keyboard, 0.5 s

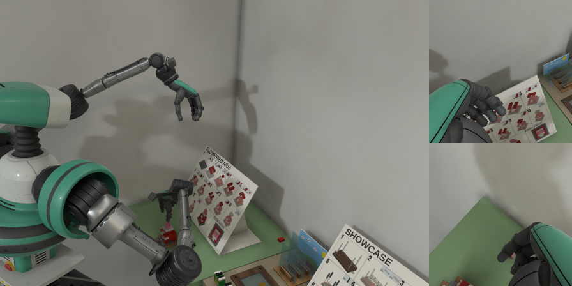R -167 771 1126, -6 99 10, -49 -12 86, 26, tips 15 19 124, 15 75 126, 6 44 73, -10 40 63, -21 39 58. L -79 379 1147, 5 94 -35, -91 -10 -40, 45, tips 15 -17 124, 21 -77 125, 4 -77 125, -13 -77 122, -28 -80 109. Base. Camera 878, 1 38 92, 100 -3 0

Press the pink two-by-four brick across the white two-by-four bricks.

R> a3 f8 s1 ring 0 0 2 little 0 0 1
